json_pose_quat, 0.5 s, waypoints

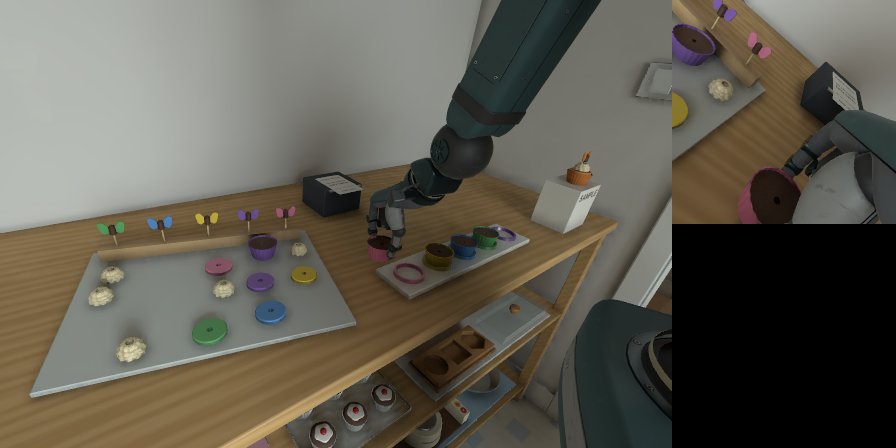R 402 -256 900, 1 0 -100, 77 -63 1, 26, tips 15 18 124, 16 73 125, 6 45 64. Base. Camera 268 265 1213, 36 -81 -47, -90 -44 7
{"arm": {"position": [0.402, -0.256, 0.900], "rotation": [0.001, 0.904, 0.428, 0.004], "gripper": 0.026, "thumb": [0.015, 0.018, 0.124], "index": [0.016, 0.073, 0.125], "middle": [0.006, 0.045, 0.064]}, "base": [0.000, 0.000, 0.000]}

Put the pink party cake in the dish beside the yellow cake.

{"arm": {"position": [0.349, -0.289, 0.882], "rotation": [0.000, 0.931, 0.366, -0.001], "gripper": 0.012, "thumb": [0.015, 0.024, 0.123], "index": [0.016, 0.068, 0.125]}}
